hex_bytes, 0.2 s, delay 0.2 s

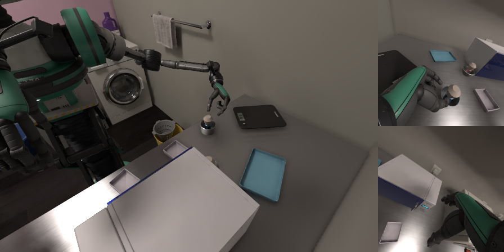R -297 231 224, -1 100 0, 52 0 -85, 96, tips 15 -12 123, 21 106 124, 4 106 125, -13 107 122, -28 104 102. L 89 482 616, -50 60 -63, -80 -4 60, 23, tips 15 -20 124, 15 -73 125, 6 -43 74, -10 -41 66, -21 -39 59. Camera 568, -4 68 73, 100 6 0

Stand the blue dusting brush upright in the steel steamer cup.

80080080080080080000080080080080080080080080080080080080080080080086880871D800800800C23800800800800800800800800800800800800800800800
